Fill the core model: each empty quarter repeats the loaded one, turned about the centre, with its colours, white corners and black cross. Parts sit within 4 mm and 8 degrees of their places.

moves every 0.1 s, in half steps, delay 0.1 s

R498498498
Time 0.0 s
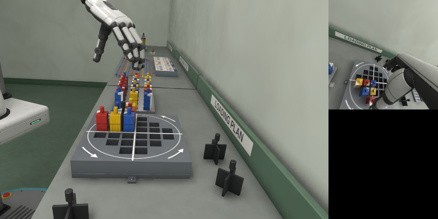C522 R463537444500600499594499466136t521485675i530648677m506649678r482650673l460647646e328462437

Ri499500500m500497500
R500500498i497500500m500473498r500485502l500497502
Ri494500500m501438479r501441491l502469509
Ri493500499m502425446r502418458l509424494
Rm503449441r503434425l510416453
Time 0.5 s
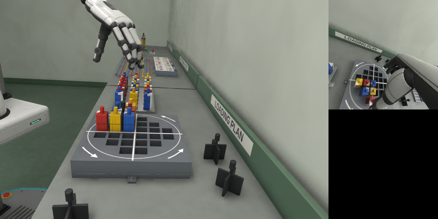C522 R463537444500600499594500466125t521485675i526649677m506613672r482622674l461636651e328462437

Rm502480460r502473443l505453435
Rm501496486r501495474l502489452
Rm500499492r501499496l500500485
Ri500501500m500500494r501500493l501500494
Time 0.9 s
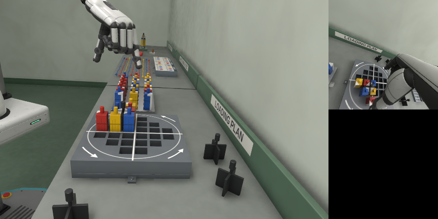C522 R463537444500600499594499466097t521484675i522643678m509562612r485557601l469555591e328462437

R499498506t500506501i500496500m500500495r500501494
R501498516t500511501i500490500
R501500530t500513501i500488500
R503502542t500513500i500489500
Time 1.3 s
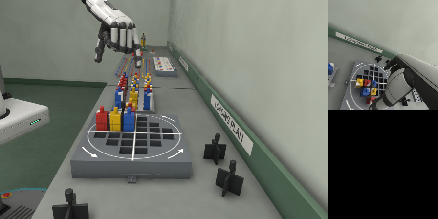C522 R464537445500600499594499466087t522491676i522637678m509562606r486557595l470555585e329462437

R505504552500500498500t500512500i500488500
R506504560t500512500i500489500
R506508568502500498500t500512500i500489500
R506512572502500498500t500511500i500488500
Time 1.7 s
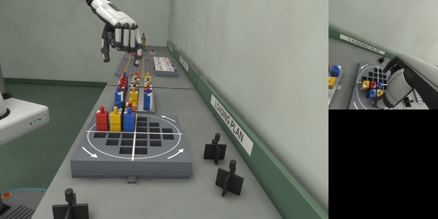C522 R465538457501600499594498466062t522508677i522621678m509562605r486557594l470555585e332462436

R507516574t500510500i500488500
R506518572500500498500t500510500i500488500
R506522570t500510500i500488500
R506526570502500498500t500510500i500495500
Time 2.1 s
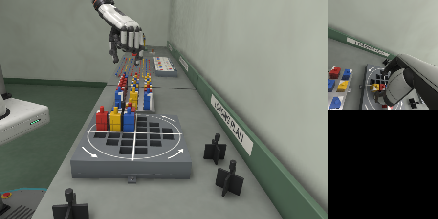C522 R467541473503600498594497466041t522521677i522606678m509562605r486557594l470555585e340461438

R505532566t500510500i500494500
R505536564502498498500t500499500i500497500r500500499
R504542560501498496500t501508498i501486497m500500498r500500497l500501498
R504546556t500502500i499498500m500500501r500500499l500501500
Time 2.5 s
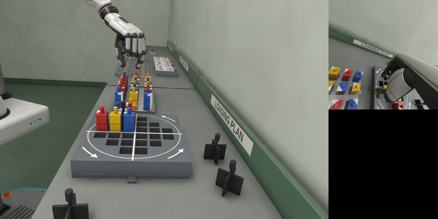C522 R469548488504600498594495466026t522532677i522598678m509562605r486557594l470555585e348461442

R502550548502500498500t500503500m500500501l500500501
R503552538i499503501r500500501
R500550524502500498500t500511498i501489497m500500497r500501498l501500498
R500544514t499502501i499501500m500501500r500500501l501500500
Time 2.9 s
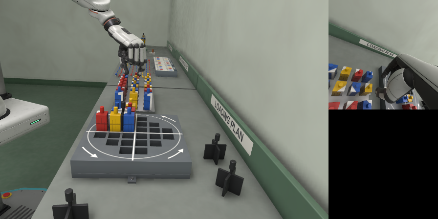C522 R470559500506600498594494466022t522535676i522595678m509561605r486557593l470556585e355462449

R499534506t499499501i499504501r500500501
R498524502m500500502
R498512500t500499500i500502500
hold
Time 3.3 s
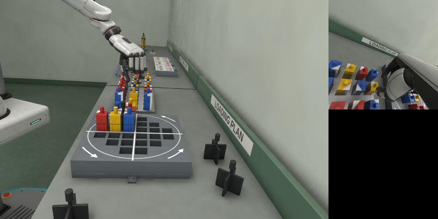C522 R470568502506600498594493466020t521537677i521595678m509562605r486557594l470556585e359463452

R500498498
hold
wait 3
R497496496
hold
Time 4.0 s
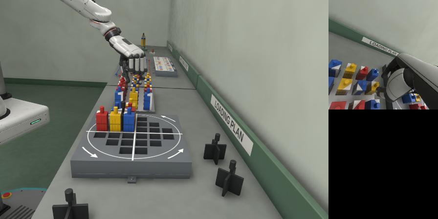C522 R470568502507600498594493466020t521537677i522596678m509562606r486557594l470556585e359463452

hold
hold
R500508500t500504500i500497500
R500518500t500506500i500495500
R500522500i500495500
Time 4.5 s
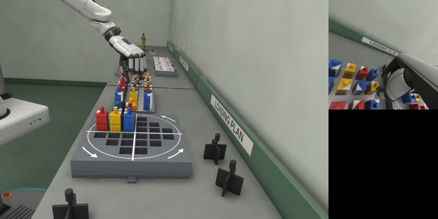C522 R470568502507600498594493466020t521537677i522596678m509562606r486557594l470556585e359463452

R500520498t500505500i500495500
R500520498t500504500i500495500
R500520498t500504500i500494500
R500516498t500505500i500494500
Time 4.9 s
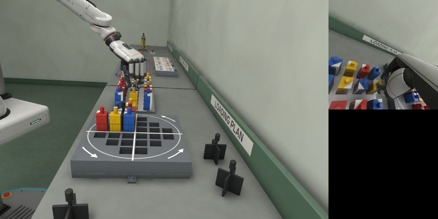C522 R471574502506600498594493466009t521545677i522589678m509562605r486557594l470556585e361464453

R498512498t500505500i501494500
Rt500505500i501494500
R498500498500500498500t500500499
Rt501505498i501494498m500500499r500500499l500500499
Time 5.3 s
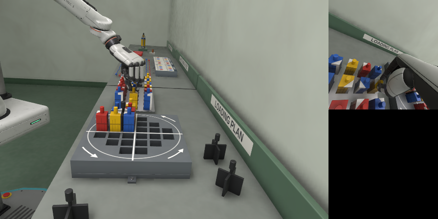C522 R471577502507600498594493466001t521550677i523583679m509562605r486557594l470556585e362464454

Rt501512496i502488495m500500496r500500496l500500496
Rt501518495i502485494m500499495l501500496
Rm500500495r500500496l501501496
R500496498m500500495r500500496l501501496
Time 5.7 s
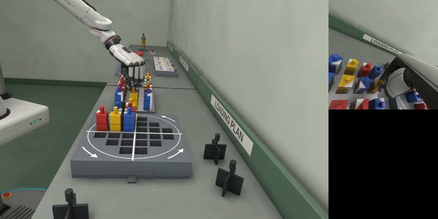C522 R471577502507600498594493466000t521550676i523580678m509561602r486557590l470556582e362464454

R500482500t502516495m500500496r500500496
R500464500m500500496r500501496l500501497
R498442498m500500496r500501496l500501497
R501426494m500500496r500501496l500501497
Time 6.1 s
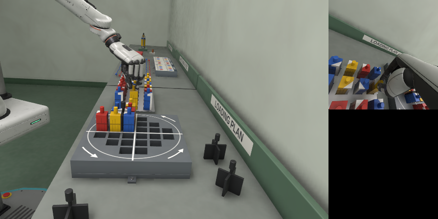C522 R471573502507600498594493466000t521551676i523580678m509562596r486557585l470557577e361464453

R512416478m500500496r499501497l500501497
R525412459
R536422439m500501497r499502498l500501498
R544436423
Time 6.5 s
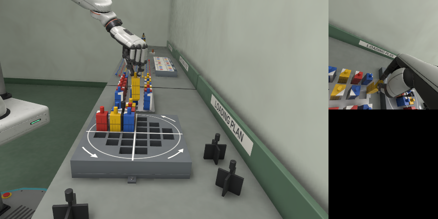C522 R474556498508600498594492466000t521551676i523580678m509562592r486558581l469559574e356462448

R550450414m500502498r500502499
R553460410500500500500
R553470410
R555476407
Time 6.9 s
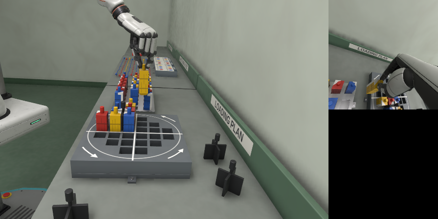C522 R483546482507600499594493466000t521551676i523580678m509564589r486560580l469559572e355462445

R555484405
R555490405500502498500
R555494405
R555498407
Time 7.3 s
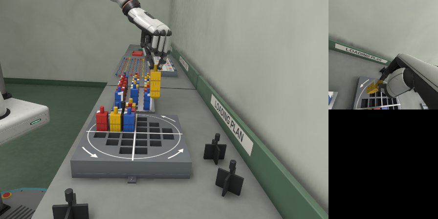C522 R496541459506600499594494466000t521551676i523580678m509564589r486560580l469559572e360463443

R548502415
R539508430
R526514451
R515516471500500498500
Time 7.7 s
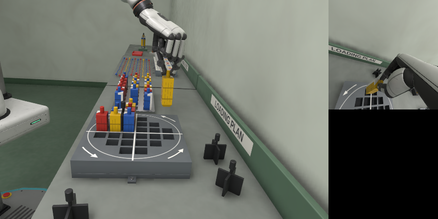C522 R507542441506600499594494466000t521551676i523580678m509564589r486560580l469559572e368465441

R506510487
hold
hold
hold
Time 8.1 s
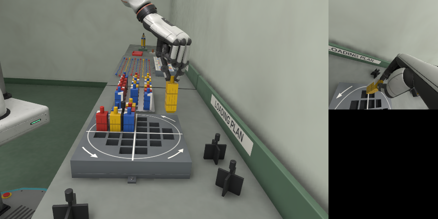C522 R510545437506600499594494466000t521551676i523580678m509564589r486560580l469559572e371466440

hold
Rt503516495r500501499
R496498501
hold
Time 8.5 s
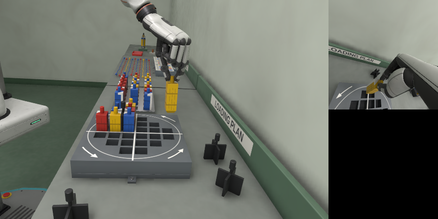C522 R510545437506600499594494466000t521551676i523580678m509564589r486561580l469559572e371465440

hold
R496496499
hold
hold
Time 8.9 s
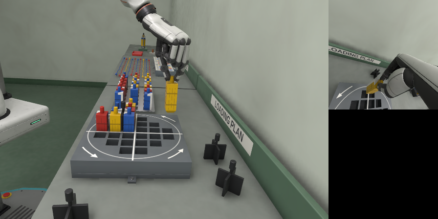C522 R510545437507600499594493466000t522551676i523580678m509564589r486561579l469559572e370465440

R497514494500502502500
R497530492502506502500
R497548492503506504500
R497556494501506504500
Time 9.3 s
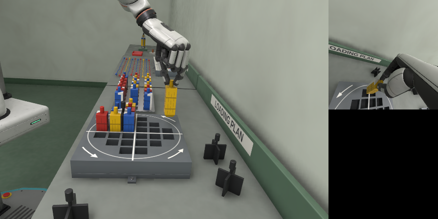C522 R509550436505600500593495463000t522551676i523580678m509564589r486561579l469559572e372466440

R497558496500504502500
R498550498
R495536497
R496526499
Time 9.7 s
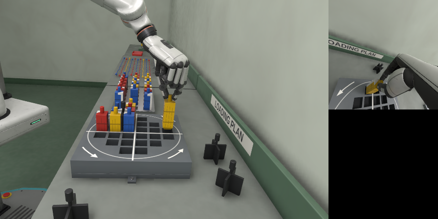C522 R509562436503600500592497461000t522551676i523580678m509564589r486561579l469559572e376467440

R498522498
R498524498
R496530499
R496534499
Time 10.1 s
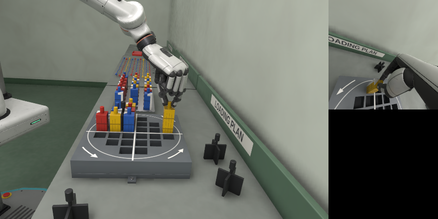C522 R509568436504600500592497461000t522551676i523580678m509564589r486561579l469559572e377468440

R498530500
R498522498
R496510499
hold
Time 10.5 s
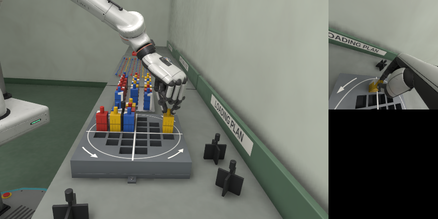C522 R509574436504600500592497461000t522551676i523580678m509564589r486561579l469559572e380469440

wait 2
Rt502508498i501493498
R498498498t500499500i500499500
R498496498i500501500
R498494498t500499500i500501500
R498482500t500499500i500502500
R495470507t500498500i499503500
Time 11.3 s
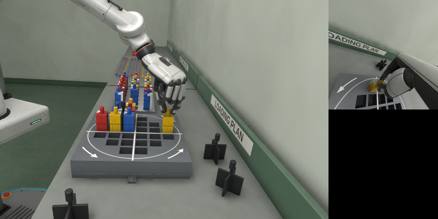C522 R509574436504600500592497461003t521548677i523582678m509564589r486561579l469559572e380469440

R489462528500502498500t500492500i499510500m500497504r500498505l501498504
R480464550500504500500t500489500i499513500m500499505l500498505
R472474574500506500500m499499510r500496506l501498508
R468486587498508500500m499501507r500498507l501498506
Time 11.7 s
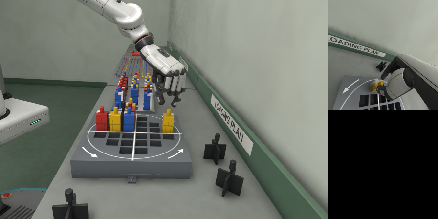C522 R508568440504600500592496460011t521543677i522589678m510562592r486559582l469558575e376467442

R465494593498508500500m500500504r500499506l500500504
R466496595500508498500m500500503r500501505l500500502
R465498593500508500500m500500503r500500503l501500503
R465500593500508500500m500500503r500500503l501500502
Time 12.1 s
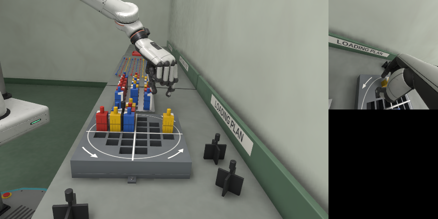C522 R501565462506600499589494454021t521537677i522597678m509562600r486557591l469556582e372466447

R467500593500510500500m500500503l501499502
R465498593500508500500m500500503
R467500593500508500500m500500503
R467502589500508502500
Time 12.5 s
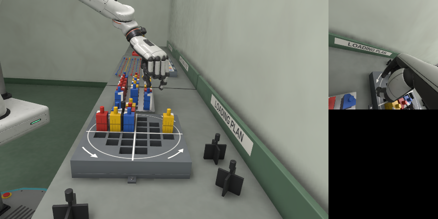C522 R494565483507600498585493448021t521537677i522597678m509562604r486557594l470555585e372467454

R473508576500506502500
R478514561500504500500
R485518541500504500500
R490518522
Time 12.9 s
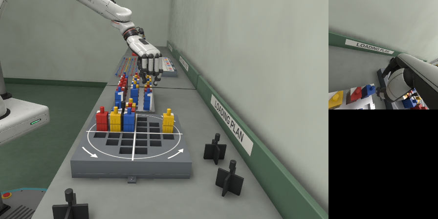C522 R488567500507600496582492443021t521537677i522597678m509562605r486557594l470555585e374470461

R495510509
R498504500
hold
hold
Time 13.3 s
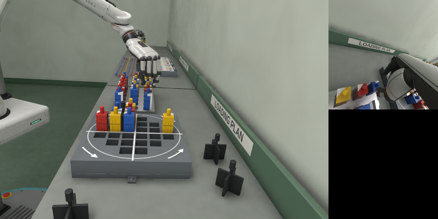C522 R487570504507600496581492442021t521537677i522597678m509562605r486557594l470555585e375471463

hold
hold
hold
R500498498
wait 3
R498504498t500505500i500494500
R498510498
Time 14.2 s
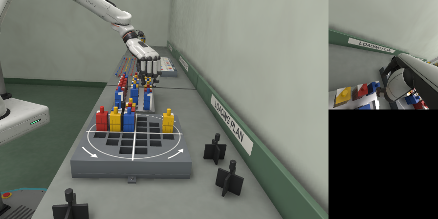C522 R487570503506600497581493442021t521537677i522597678m509562605r486557594l470555585e375471463

R498514498t500505500i500494500
R498514498t500504500i500494500
R498516498t500504500i500494500
R498514498t500504500i501493500
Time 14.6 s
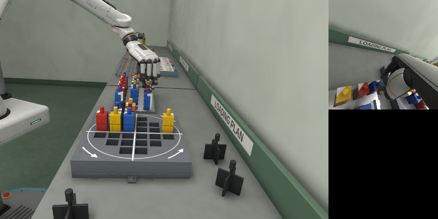C522 R487573503506600497581493442011t521543677i522589679m509562606r486557594l470555585e376471464

R498512498t500504500i501493500
R498508498t500505500i501493500
Rt500505500i501493500
R498500498t500501500i500497499
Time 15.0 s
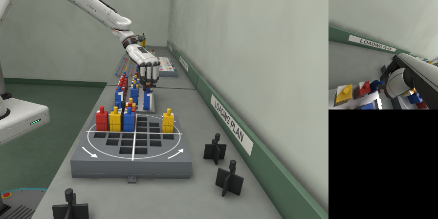C522 R487576503506600497581493442002t522548677i523581679m509562606r486557594l470555585e377472464

Rt500506498i501492497m500500498r500500498l500501498
Rt501513496i502486495m500499495r500500496l501500496
Rt502517495i503483494r500500496l501500496
Rm500500495r500500496l501501496
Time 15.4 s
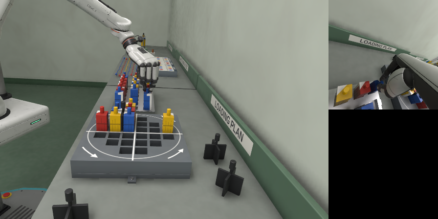C522 R487577503506600497581493442001t521548677i523579679m509562604r486557593l470556584e377472464

R500496498t502517495i503483494m500500495r500500496l501501496
R500484498m500500496r499500496
R498466498m500500496r499501496l500501497
R498446498m500500496r500501496l500500497
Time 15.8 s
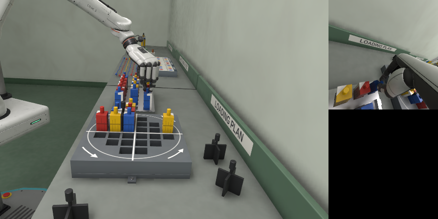C522 R487576503506600496581493442000t521549677i523578679m509561597r486557587l471556578e377472464

R499432496m500500496r500501496l500501497
R501420482m500501496r500501497l500501497
R499414462500500502500
R499420437m500502498r499502498l500501498
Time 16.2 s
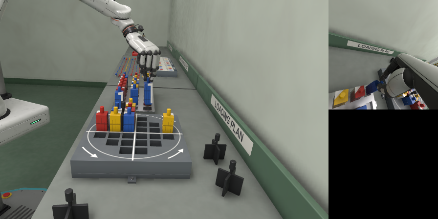C522 R487562502507600496581493442000t521549677i523578679m509562592r486558582l470558574e373469461

R499434421
R498450409
R499458403m500500499r500502499l500501500
R501468400
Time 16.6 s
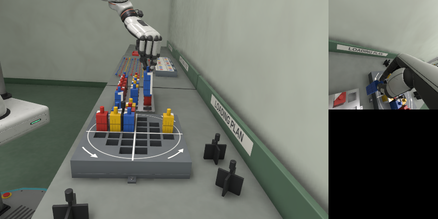C522 R487547486506600497582494442001t521549677i523578679m509564590r486559580l469559572e365465452

R499476401
R498480397
R498486395
R500492396
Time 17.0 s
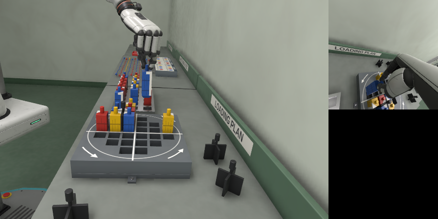C522 R487542463506600497582494443001t521549677i523578679m509564589r486561579l469560572e358462445

R500494396
R498496397
R498496397500500498500
R498504409
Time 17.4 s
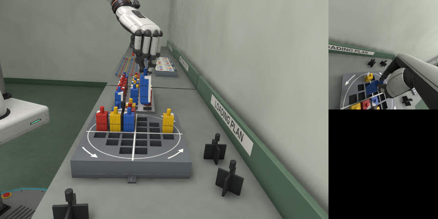C522 R487541441505600497582494443001t521549677i523578679m509564589r486561579l469560572e353462441

R499508425
R499512449
R499514470
R498510488
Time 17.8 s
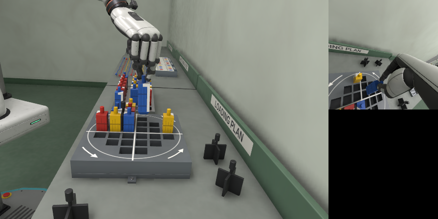C522 R487543425506600498582494443001t521549677i523578679m509564589r486561579l469560572e352461439

hold
hold
hold
R500512500500502502500
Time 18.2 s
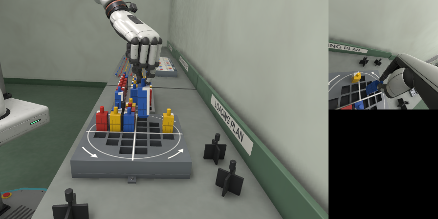C522 R487545423506600497582494443001t521549677i523578679m509564589r486561579l469560572e352461439

R500530500499504504500
R500550500499506504500
R500558500
R498558498500502502500
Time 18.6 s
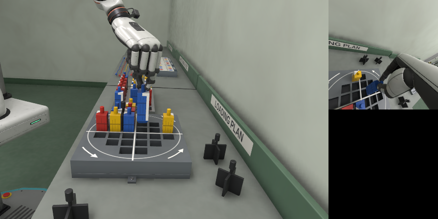C522 R488551423503600497580495440001t521549677i523578679m509564589r486561579l469560572e356462439

R498550498
R498538498t503518494
R498528500
R496524501
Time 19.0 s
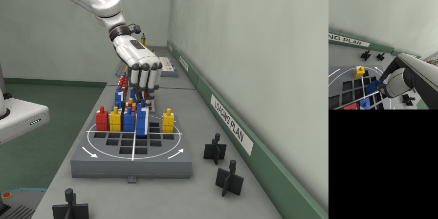C522 R488563423502600497580496440001t522549677i523578679m509564589r486561579l469560572e360463439

R496526499
R498530498
R498534498
R498530498
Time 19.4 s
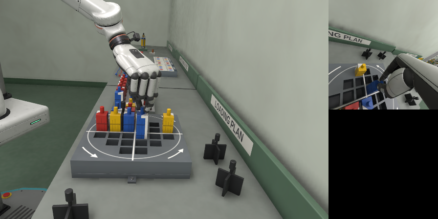C522 R488569423502600497580496440000t522549676i523578679m509564589r486561579l469560572e363463439

R498522500
R498510500
hold
hold
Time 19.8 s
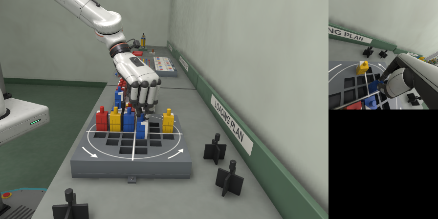C522 R488574423502600497580496440000t522549676i523578679m509564589r486561579l469560572e365464439

hold
Rt501509498i501491497
R498500498t500499500i500499500
R498498498i500501500
R498496498t500499500i500502500
R496484501t501499500i500502500
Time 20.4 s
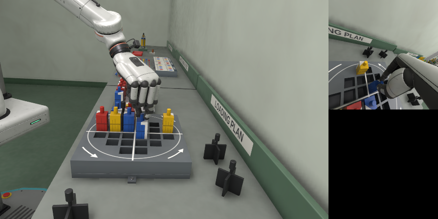C522 R488574423502600497580496440003t521547677i523579679m509564589r486561579l469560572e365464439

R495468505t501498500i500503500
R486456527t500493499i499511499m500499506r500498505l501498504
R476456551t499488499i498515499l500498504
R466468573500498498500t499491500m500498510r500496506l501497507
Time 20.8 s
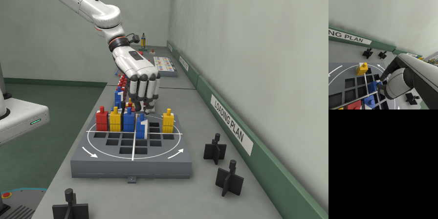C522 R487568425503600497580496440008t522544677i523584678m509563591r486560581l469559573e361463440

R458480586t500497500m499500506r500498507l500499505
R455490593m499502505r500499506l500501504
R455496593t500501500m500500503r500501505l501500502
R455500593500498502500m500500503r500500503l501500502
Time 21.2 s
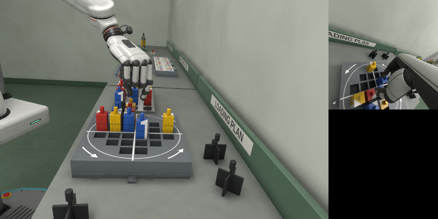C522 R479563444505600496580494440022t521536676i521597678m509563600r486557590l469557580e353462441

R456500595502498500500m500500503r500500503
R455500593502498500500m500500503l500499502
R455502593
R456502595502498502500
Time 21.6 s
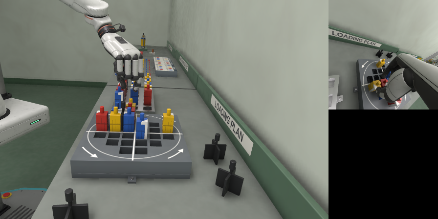C522 R470563464506600496580493441022t521537676i521597678m509562604r486557594l469557583e350461442

R457502593502498502500l501499501
R457504591
R459510590502498502500
R463516579
